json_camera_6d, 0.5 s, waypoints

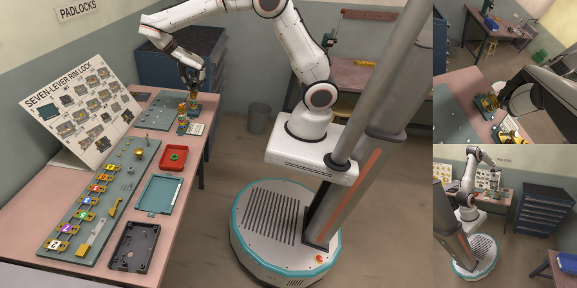R -108 -257 1029, -2 75 66, 97 -15 19, 0, tips 21 59 176, 34 71 178, 9 71 177, -14 58 89, -30 56 80. Base. Camera 1443, 3 -76 -65
{"arm": {"position": [-0.108, -0.257, 1.029], "rotation": [-0.245, -0.647, 0.722, 0.969, -0.150, 0.195], "gripper": 0.000, "thumb": [0.021, 0.059, 0.176], "index": [0.034, 0.071, 0.178], "middle": [0.009, 0.071, 0.177], "ring": [-0.014, 0.058, 0.089], "little": [-0.030, 0.056, 0.080]}, "base": [0.000, 0.000, 0.000]}

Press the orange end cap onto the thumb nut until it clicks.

{"arm": {"position": [-0.108, -0.259, 1.028], "rotation": [-0.246, -0.636, 0.731, 0.969, -0.161, 0.186], "gripper": 0.000, "thumb": [0.022, 0.065, 0.174], "index": [0.033, 0.069, 0.177], "middle": [0.009, 0.069, 0.176], "ring": [-0.014, 0.058, 0.089], "little": [-0.030, 0.056, 0.080]}, "base": [0.000, 0.000, 0.000]}
